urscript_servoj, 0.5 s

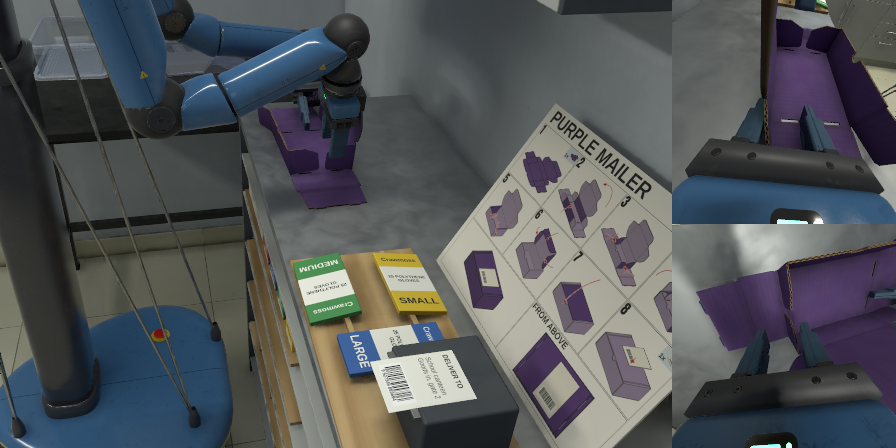R joints -5 5 107 16 -110 9, 455 -122 80, 0 27 -96, -4 96 27, 44. L joints 11 12 68 61 -96 73, 480 93 21, -3 -89 -45, -100 5 -4, 48. Torso joints 750. Base. Camera 170 -1210 637, 22 81 -55, 97 -24 4
servoj([-0.0918, 0.0933, 1.8749, 0.2879, -1.9267, 0.1580]) # right
rq_move(135) # right
servoj([0.1843, 0.2029, 1.1842, 1.0684, -1.6774, 1.2661]) # left
rq_move(125) # left
set_torso([0.750])
set_base([0.000, 0.000, 0.0000])

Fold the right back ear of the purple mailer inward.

servoj([-0.2805, 0.0923, 1.9078, 0.0310, -1.9562, 0.2572]) # right
servoj([0.1787, 0.1955, 1.1803, 1.0478, -1.6532, 1.2433]) # left
rq_move(126) # left
set_torso([0.749])
